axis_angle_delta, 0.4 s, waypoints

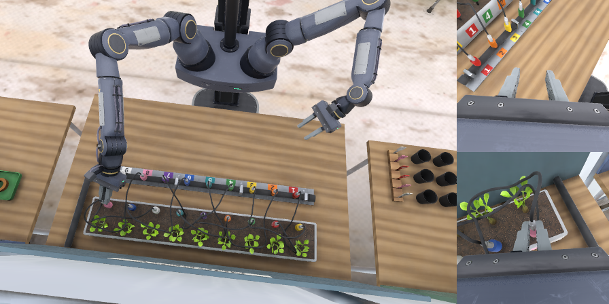R 748 -374 958, 68 -21 -70, -30 -95 0, 10. L 421 327 1019, 34 -62 -71, -87 -49 1, 43. Base. Camera 891 38 1957, -35 1 -94, -10 99 5

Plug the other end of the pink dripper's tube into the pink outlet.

right position: 0.0 0.1 -1.7; rotation: -0.40 0.87 -0.30 0.2; gripper: 0.0
left position: 0.0 0.0 0.0; rotation: -0.02 0.24 0.97 0.1
base: 0.0 0.0 0.0
